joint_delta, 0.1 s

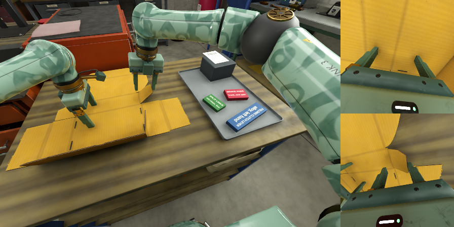R joints 117 12 -101 65 138 -94 78, 633 -38 65, 0 19 -98, 0 -98 -19, 56. L joints 101 33 -82 86 123 -116 2, 596 175 15, 0 0 -100, -100 0 0, 100. Torso joints 172. Base. Head -16 50. Camera 217 -23 379, 62 -18 -76, -27 -96 0

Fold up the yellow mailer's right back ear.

R496480533476513520488499 L483501502501477515490501 T499 B500500500 E501500
